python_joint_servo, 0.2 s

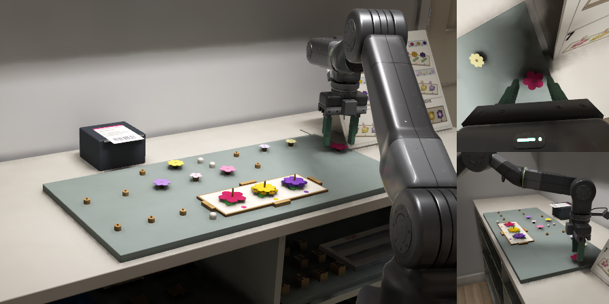R joints 66 67 31 0 82 -10, 293 -693 45, 0 0 -100, -83 -55 0, 58. Torso joints 377. Base. Camera 119 992 597, 25 -91 -34, -96 -28 5
arm.servo_j([1.156, 1.169, 0.546, 0.000, 1.426, -0.169])
arm.gripper.move(0.058)
torso.move(0.377)
base.move(0.000, 0.000, 0.000)

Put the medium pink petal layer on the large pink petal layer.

arm.servo_j([1.156, 1.174, 0.554, -0.001, 1.410, -0.169])
